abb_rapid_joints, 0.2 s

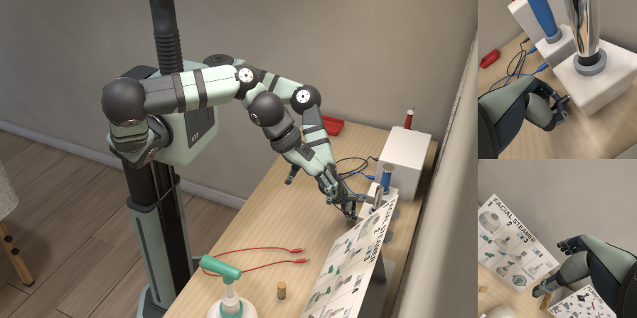R joints 152 31 50 100 61 -17 -24, 529 -189 451, 0 0 -100, 100 0 0, 81, tips 13 -10 103, 18 89 104, 3 90 105, -11 90 102. L joints 89 3 44 67 67 9 78, 560 181 33, 32 -15 -93, 1 -99 17, 1, tips 14 -29 90, 15 -47 92, 5 -38 52, -9 -37 47. Torso joints 812. Base. Camera 745 -864 1073, -39 69 -61, 88 47 -4
T_ROB_R: MoveAbsJ [152.2,31.0,50.2,100.3,60.7,-16.6,-23.9], vmax, fine, tool0;
T_ROB_R: g_MoveTo 80.6;
T_ROB_R: Set_thumb [12.5,-10.3,103.3];
T_ROB_R: Set_index [17.8,89.0,104.3];
T_ROB_R: Set_middle [3.3,89.6,105.3];
T_ROB_R: Set_ring [-10.5,89.9,102.2];
T_ROB_L: MoveAbsJ [88.9,3.0,43.6,66.9,67.0,8.9,78.0], vmax, fine, tool0;
T_ROB_L: g_MoveTo 1.2;
T_ROB_L: Set_thumb [14.1,-28.7,90.0];
T_ROB_L: Set_index [15.4,-46.8,92.2];
T_ROB_L: Set_middle [5.2,-38.2,52.5];
T_ROB_L: Set_ring [-8.9,-36.7,46.6];
Set_torso [812.0];
Set_base [0.0,0.0,0.0];

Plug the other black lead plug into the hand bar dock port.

T_ROB_R: MoveAbsJ [151.8,30.8,50.1,99.8,60.5,-16.6,-24.2], vmax, fine, tool0;
T_ROB_L: MoveAbsJ [88.2,1.7,43.1,62.6,66.3,7.4,75.6], vmax, fine, tool0;
T_ROB_L: g_MoveTo 0.1;
T_ROB_L: Set_thumb [19.3,-51.6,75.1];
T_ROB_L: Set_index [21.4,-24.8,72.2];
T_ROB_L: Set_middle [5.2,-38.2,52.6];
T_ROB_L: Set_ring [-8.9,-36.8,46.6];
Set_base [-0.1,0.0,0.0];
